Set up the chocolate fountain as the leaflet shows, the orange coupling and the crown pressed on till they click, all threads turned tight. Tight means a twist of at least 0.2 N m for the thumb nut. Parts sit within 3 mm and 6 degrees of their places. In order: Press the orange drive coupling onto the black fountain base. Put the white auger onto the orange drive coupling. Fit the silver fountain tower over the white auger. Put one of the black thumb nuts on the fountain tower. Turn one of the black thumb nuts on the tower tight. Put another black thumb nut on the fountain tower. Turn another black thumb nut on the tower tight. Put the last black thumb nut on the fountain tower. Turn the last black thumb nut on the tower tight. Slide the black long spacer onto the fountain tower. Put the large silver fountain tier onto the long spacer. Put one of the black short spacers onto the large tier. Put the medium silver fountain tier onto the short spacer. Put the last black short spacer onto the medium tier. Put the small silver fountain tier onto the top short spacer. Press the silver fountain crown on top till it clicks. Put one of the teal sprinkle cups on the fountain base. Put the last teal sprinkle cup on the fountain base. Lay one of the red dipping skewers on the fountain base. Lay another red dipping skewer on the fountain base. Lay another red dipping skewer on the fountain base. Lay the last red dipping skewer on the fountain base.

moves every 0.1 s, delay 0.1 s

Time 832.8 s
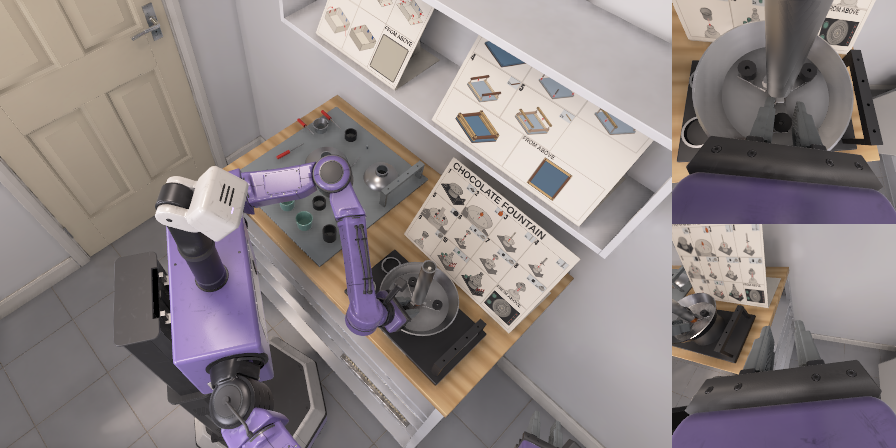C558 R609772299539553575589500454031e504740249 L550807377561570537552500415028e498738433

L478500488
L484499486
L500499494
L518499505
L522501513
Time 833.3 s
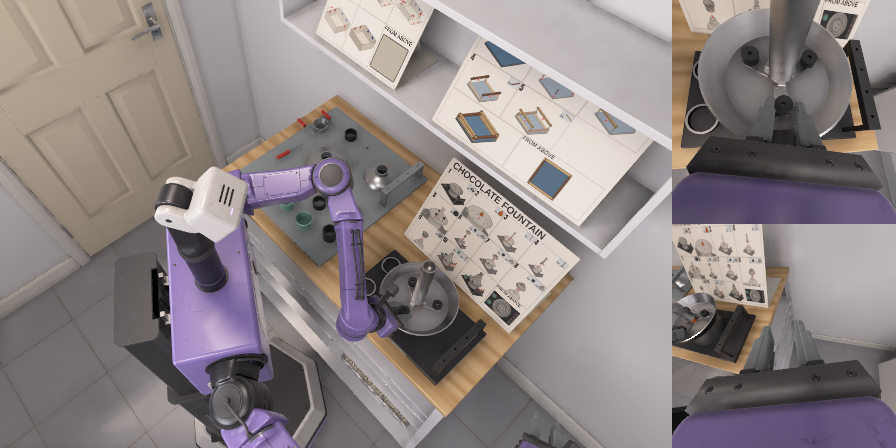C558 R608771299539553575589500454031e504740249 L546807374561569538552500415029e499738430

L516500514500500500500
L500500506
L483500495
L478500488
L484499486
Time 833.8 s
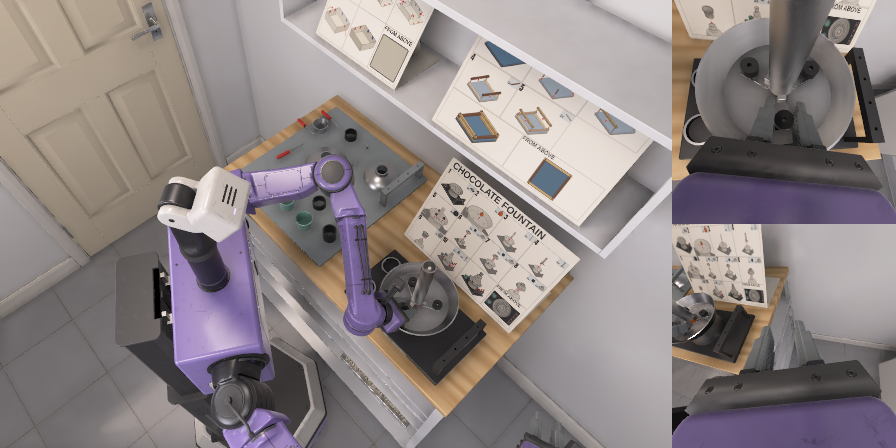C558 R609772299539553575589500454031e504740249 L548807376561569538552500415028e499738432

L499499494
L517499505
L522501513
L516501514
L500501507
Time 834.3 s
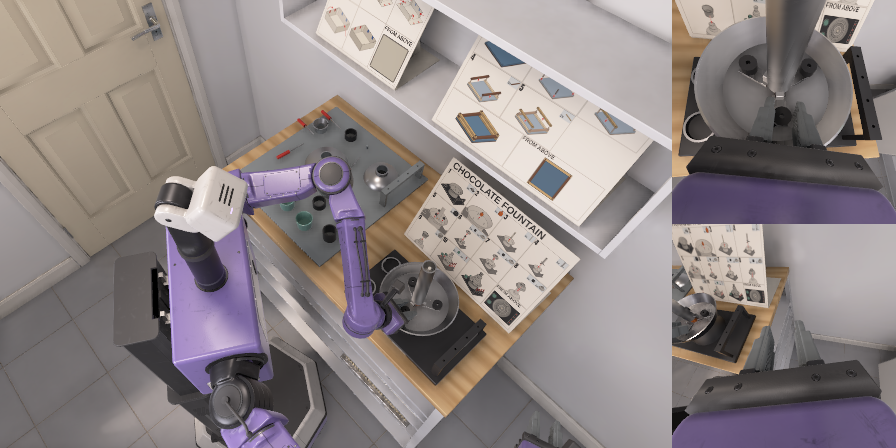C558 R609771300539553575589500454031e504740249 L549807376561569538553500415028e499738431

L483500495
L478499488
L483499486
L500499494
L518500505
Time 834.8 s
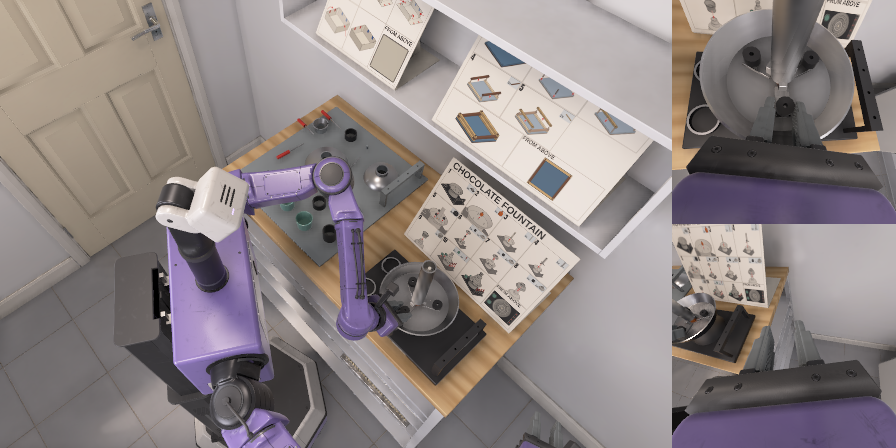C558 R609771299539553575589500454031e504740249 L545807373561569538552500415028e499738430

L522501513
L516500514
L500500506
L483501495
L478500488
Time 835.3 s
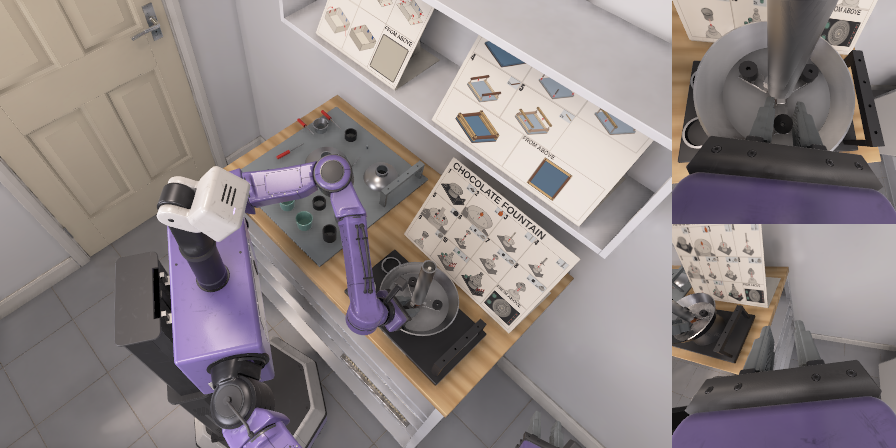C558 R609772299539553575589500454031e504740249 L549807377561570538552500415028e499738432

L484500486
L499499494
L517499505
L522500513
L515500514
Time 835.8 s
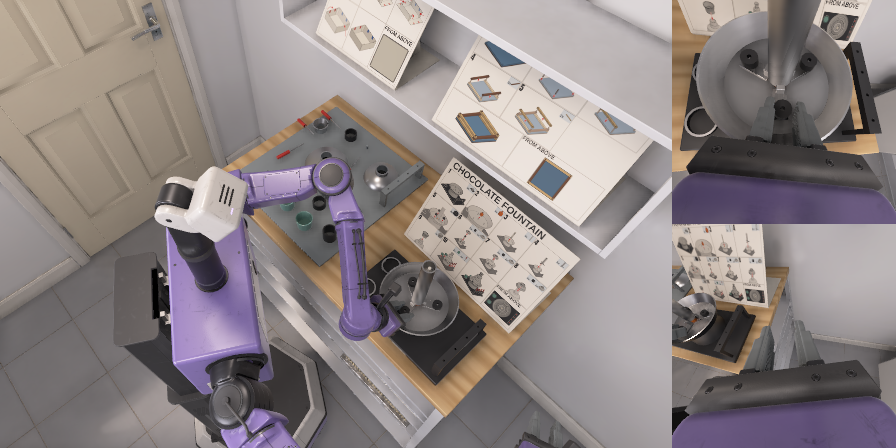C558 R609771299539553575589500454031e504740249 L547807375561569538553500415029e499738430

L506501510
hold
hold
hold
hold
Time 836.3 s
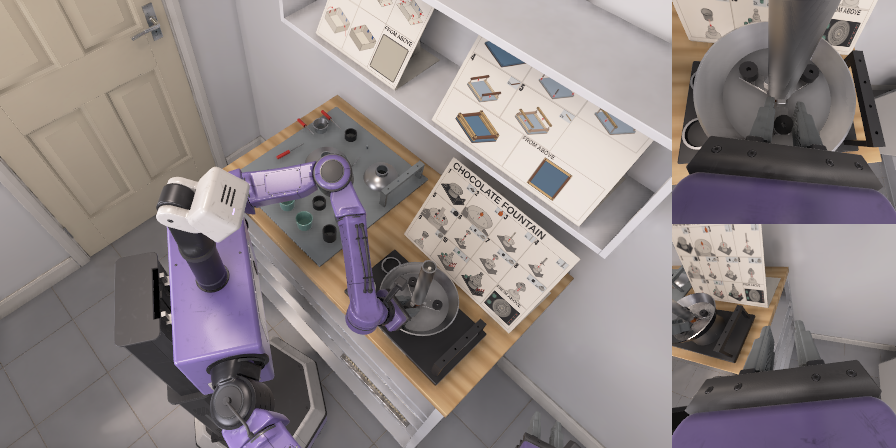C558 R609771299539553575589500454031e504740249 L550807377561569538552500415028e499739433

hold
L487499495
L478500489
L479500485
L490500489
L508499499
L521499509
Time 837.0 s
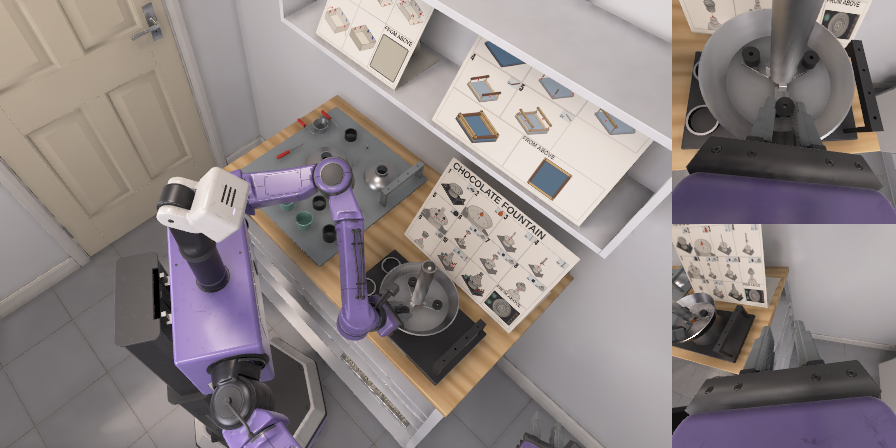C558 R609771299539553575589500454031e504740249 L545807374561569538552500415028e499738430

L520500514
L509500512
L491500501
L478500490
L480499486
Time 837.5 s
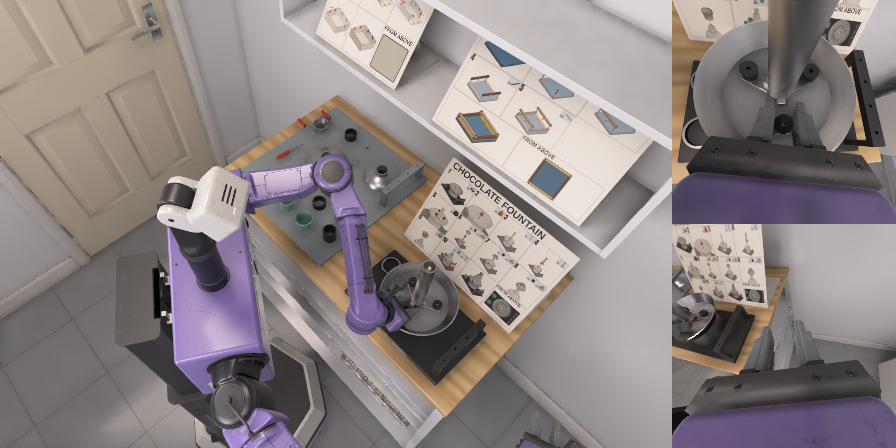C558 R609772299539553575589500454031e504740249 L550807377561570538552500415029e499738433

L490499489
L510499500
L522501509
L519501514
L509500511
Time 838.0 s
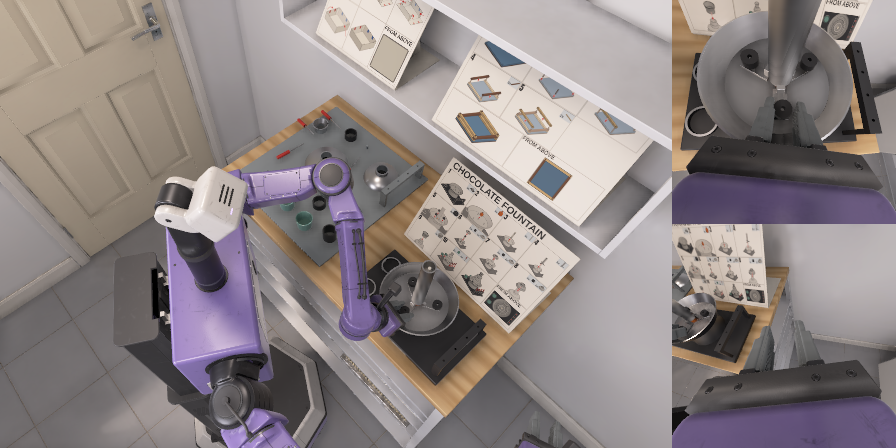C558 R609771299539553575589500454031e504740249 L547807375561570538553501415029e499738430

L491500501
L479500491
L480500487
L491499489
L509499499
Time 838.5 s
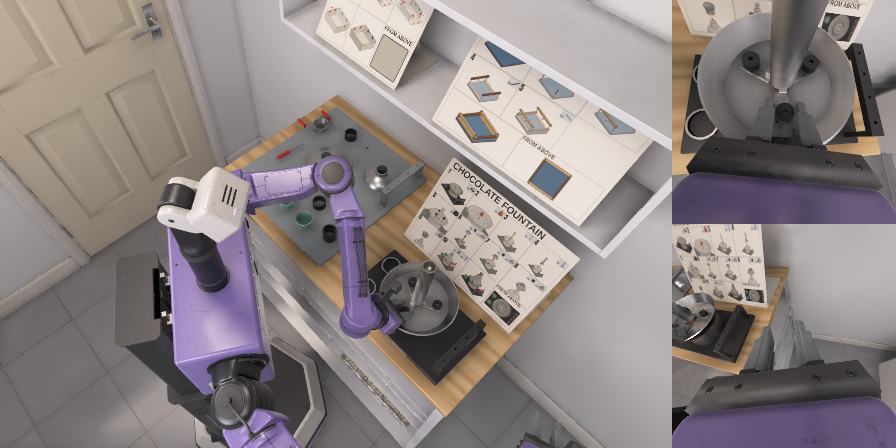C558 R609772299539553575589500454031e504740249 L546807374561569538552500415028e499738431

L521500509
L520501514
L509501511
L491501501
L478499491
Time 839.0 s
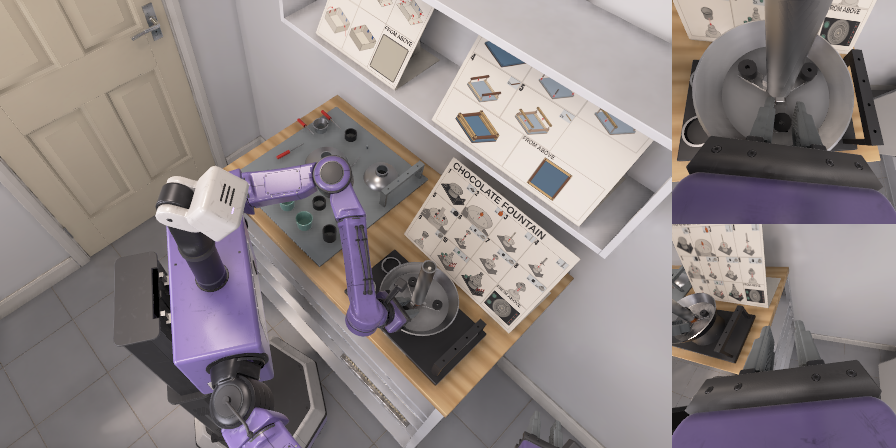C558 R609771299539553575589500454031e504740249 L550807377561570538553500415028e499739432

L481499486
L490499489
L509499499
L521500510
L520500514
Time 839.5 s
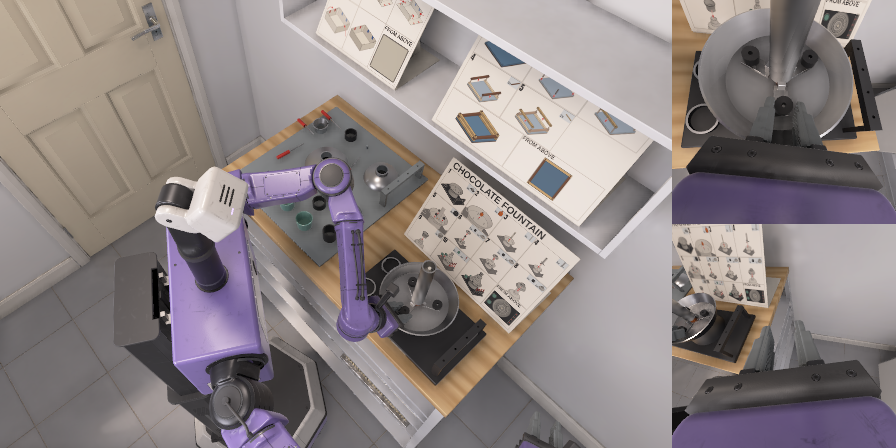C558 R609771299539553575589500454031e504740249 L545807374561569538553500415029e499738430

L509500511
L491500501
L478499491
L481499486
L490499489
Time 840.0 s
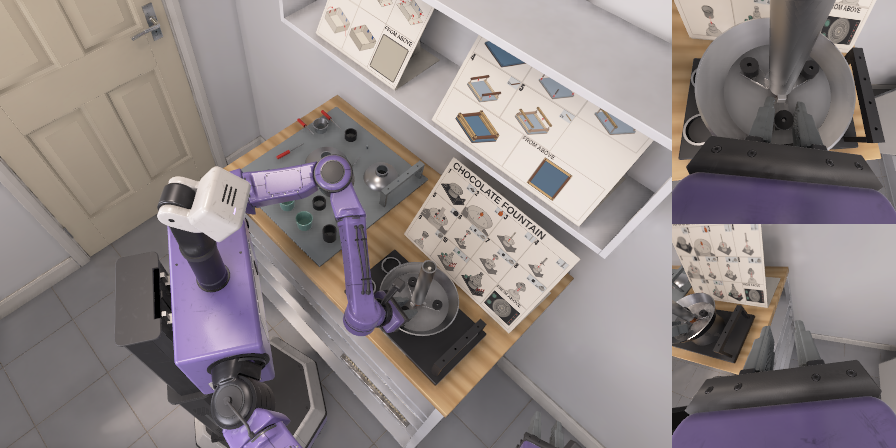C558 R609772299539553575589500454031e504740249 L548807376561569538552500415029e499738432

L509499499
L521500510
L520500514
L510501512
L491501501
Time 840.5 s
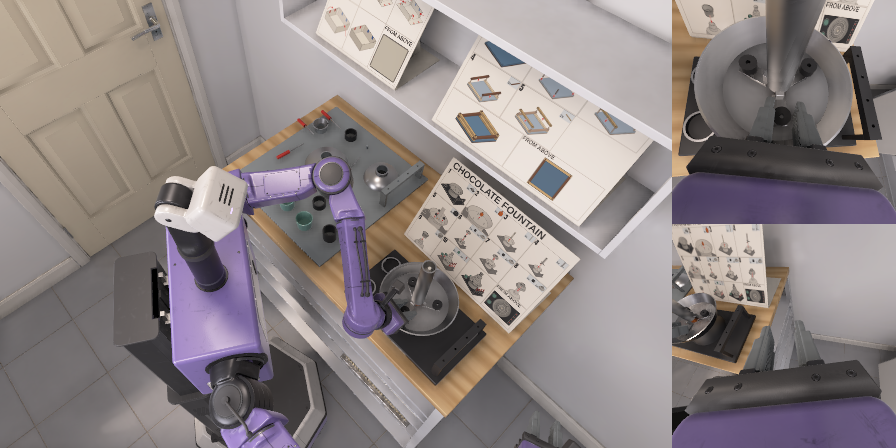C558 R609771299539553575589500454031e504740249 L550807377561570538553500415028e499739432

L478500491
L480499486
L490499488
L508499498
L521500509
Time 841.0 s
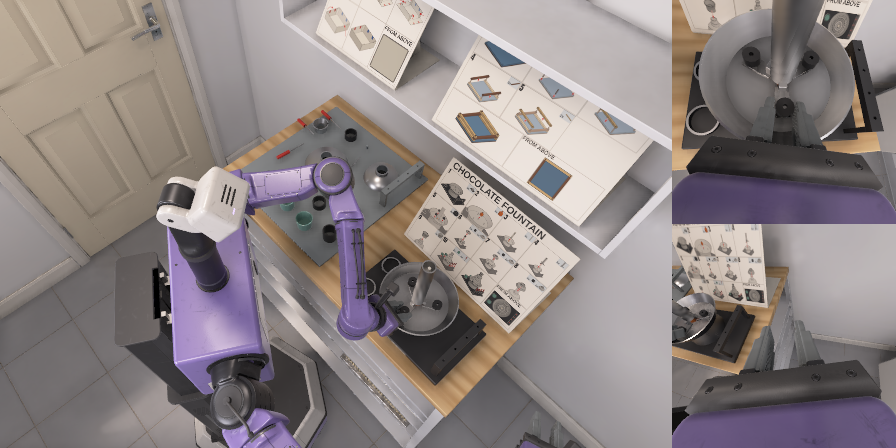C558 R609771299539553575589500454031e504740249 L545807374561569538552500415028e499738430

L520500514
L513501513
L504501509
hold
hold
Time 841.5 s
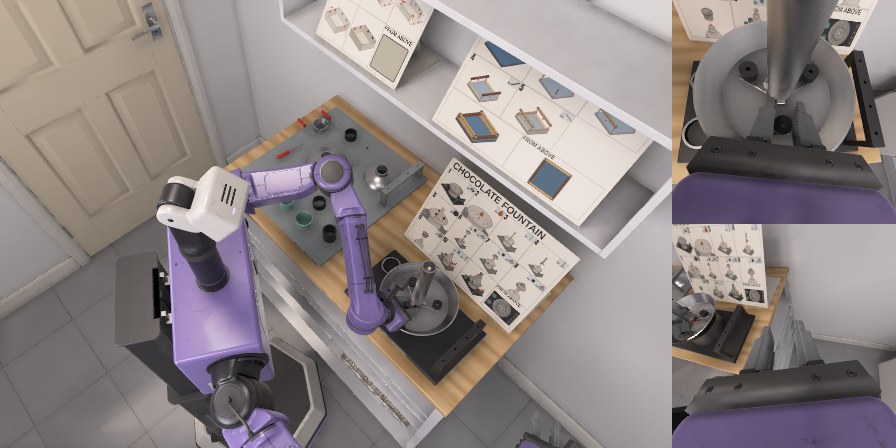C558 R609772299539553575589500454031e504740249 L550807378561570538552500415028e499739433

hold
hold
hold
L487499495
L478499488
L479500485
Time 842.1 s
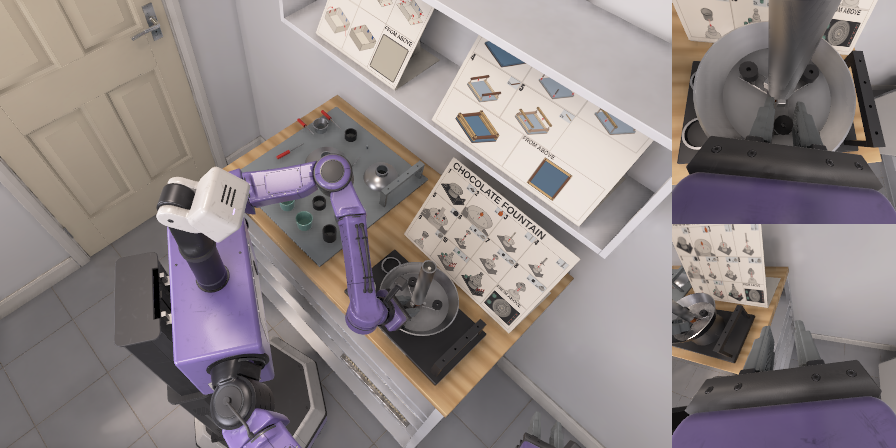C558 R609772299539553575589500454031e504740249 L550807377561569538552500415029e499739433

L489499488
L508499499
L521499509
L520500514
L511501512
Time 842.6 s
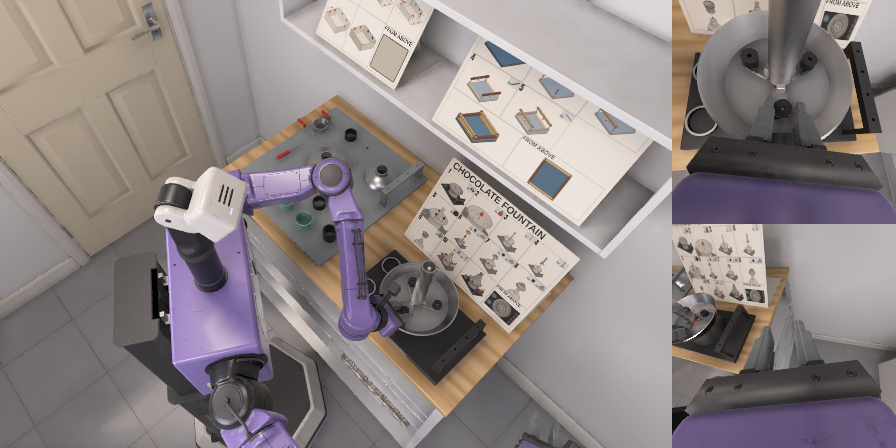C558 R608771299539553575589500454031e504740249 L547807374561569538553500415028e499738430

L492501502
L478500491
L480499486
L490499488
L508499499
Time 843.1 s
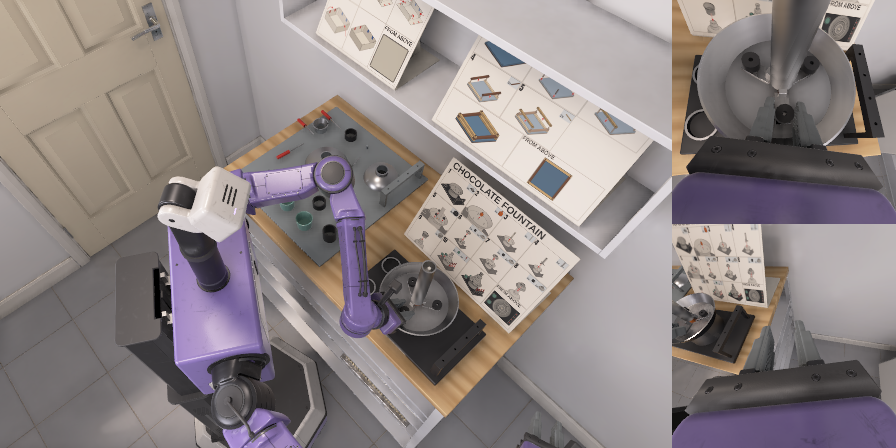C558 R609772299539553575589500454031e504740249 L546808375561569538552500415028e499738431

L521500510
L521500514
L511501512
L492501501
L478500491
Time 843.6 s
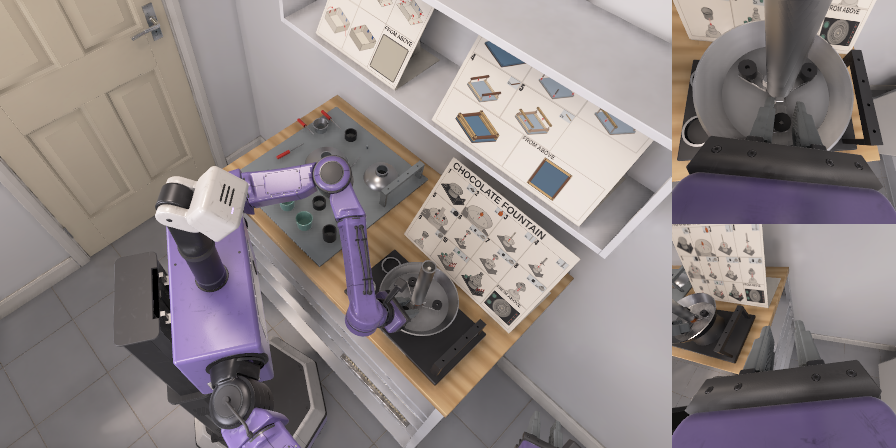C558 R609771299539553575589500454031e504740249 L550807377561570538553500415028e499739432

L480499486
L490499488
L509499499
L522500510
L520500514
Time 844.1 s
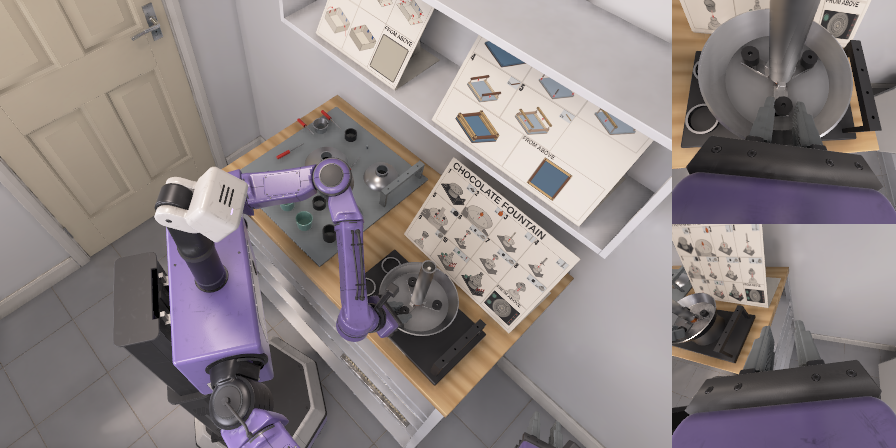C558 R608771299539553575589500454031e504740249 L545807373561569538553500415029e499738430

L511501512
L493501502
L479500491
L480499486
L489499488
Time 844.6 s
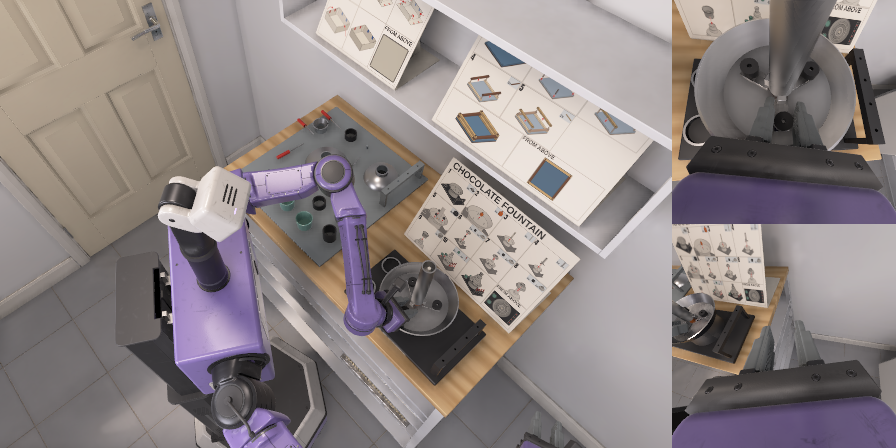C558 R609772299539553575589500454031e504740249 L548808376561569538552500415028e499738432

L508499499
L522500509
L521500514
L511501512
L496501504
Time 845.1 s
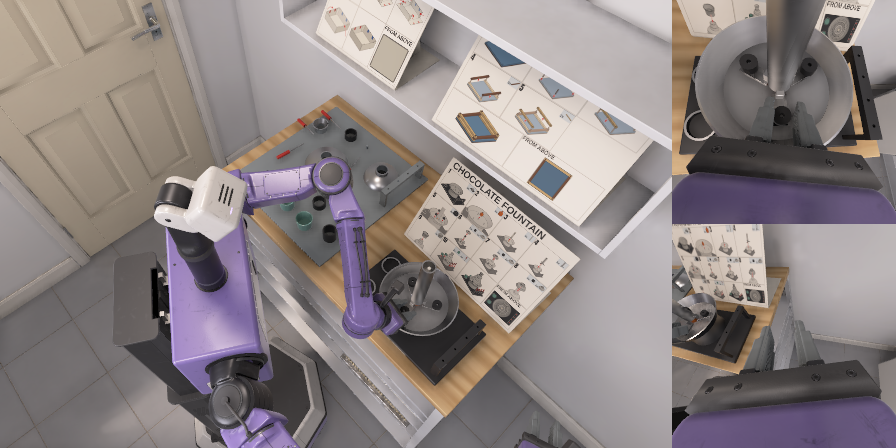C558 R609771299539553575589500454031e504740249 L549807376561569538553500415028e499739432

L485500495
L485499492
L490498492500500500472
hold
hold
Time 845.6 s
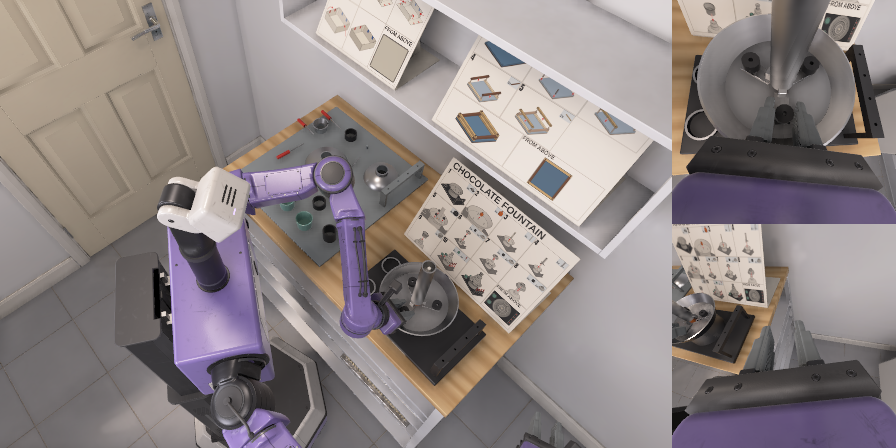C558 R609772299539553575589500454031e504740249 L547807375561569538552500415025e499738431

hold
L499499498500501500500
L498499498500508500500
L498499498500516500500
L499499498500523500500
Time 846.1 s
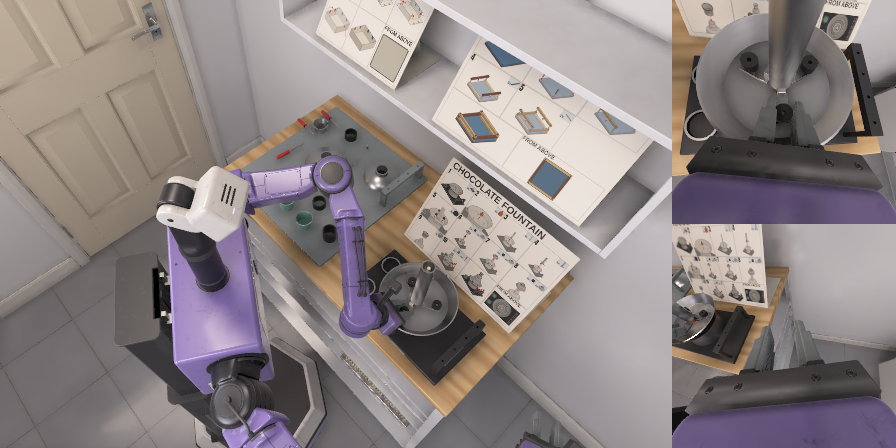C558 R609771299539553575589500454031e504740249 L547807375564569534546500411024e498738433

L499499499500524500500
L500499499500521500500
L500499499500515500500
L499499499500509500500
hold
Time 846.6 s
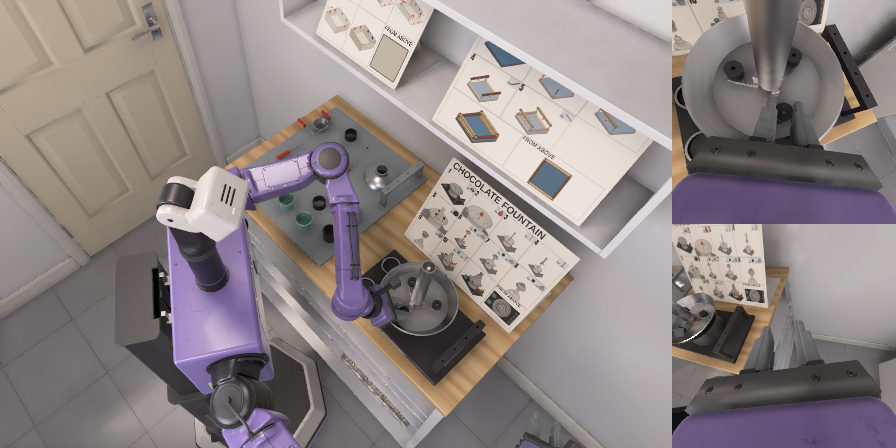C558 R609771299539553575589500454031e504740249 L546807374570569516523500403023e497739442

hold
hold
L499499499500509500500
L499499499500516500500
L499499499500522500500
L499499499500522500500
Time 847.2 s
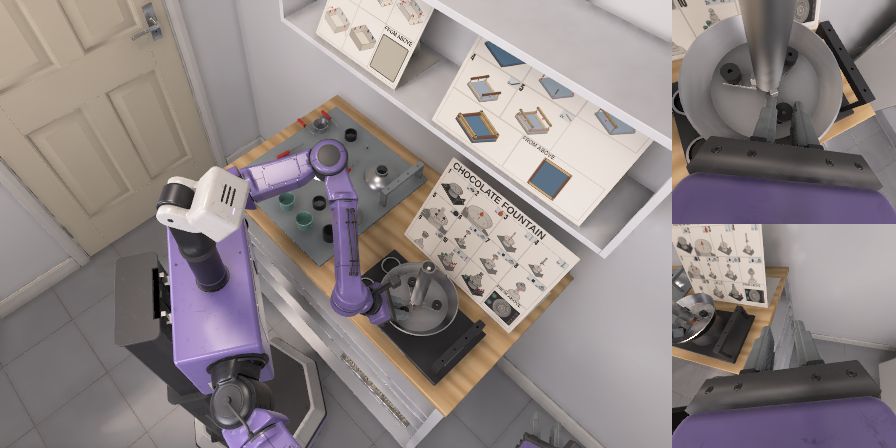C558 R609771299539553575589500454031e504740249 L546807374571570508511500401023e495740449

L499499500500519500500
L499499500500514500500
L499499500500509500500
hold
hold
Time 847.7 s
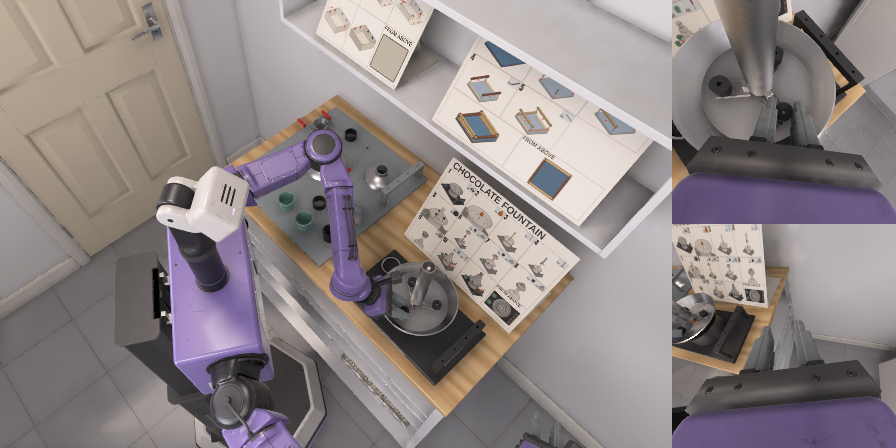C558 R609771299539553575589500454031e504740249 L546807374571570493491499400023e492741455

hold
L499499500501509499500
L499499500501516499500
L499499500500523499500
L499499500500523500500
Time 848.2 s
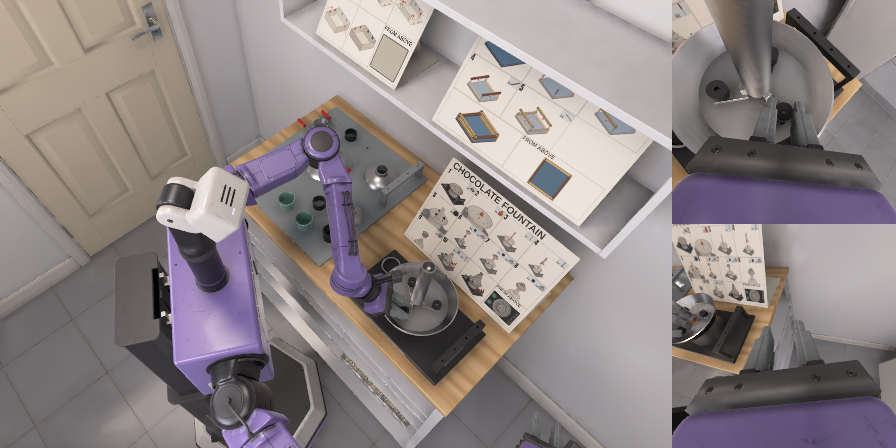C558 R609771299539553575589500454031e504740249 L546807374570569484478500403024e489743460

L499499500500520500500
L498499500501515500500
hold
hold
hold
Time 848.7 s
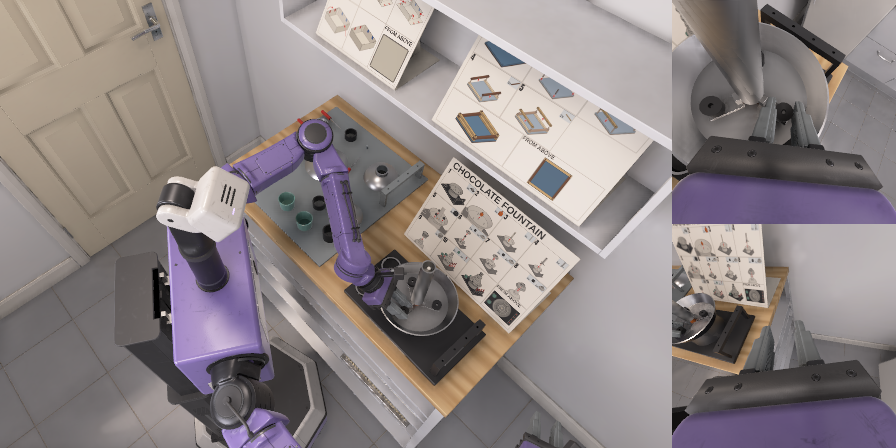C558 R609771299539553575589500454031e504740249 L546807373566569471460500408024e486744466

hold
L499499501500501500510
L499499501500501500507
hold
hold
L496495502
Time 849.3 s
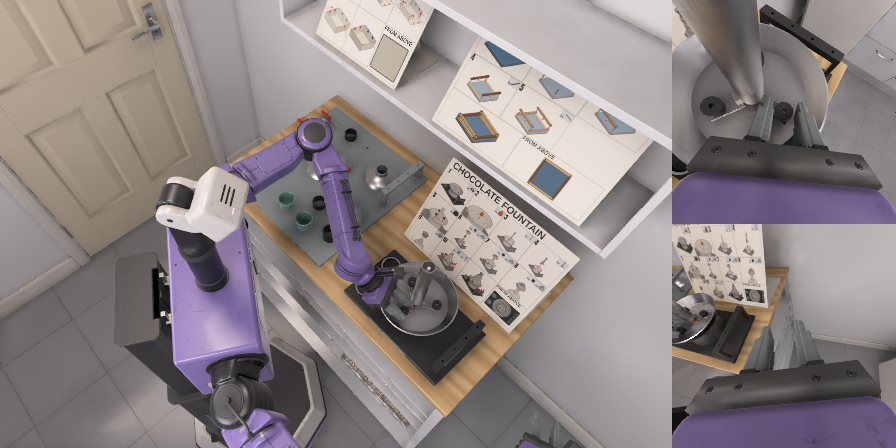C558 R609771299539553575589500454031e504740249 L546807374566569470459500409031e485743466

L488486506500501500500
L483478514501504500500
L486474524501510500500
L495475535501517501528
L506479543501524502500
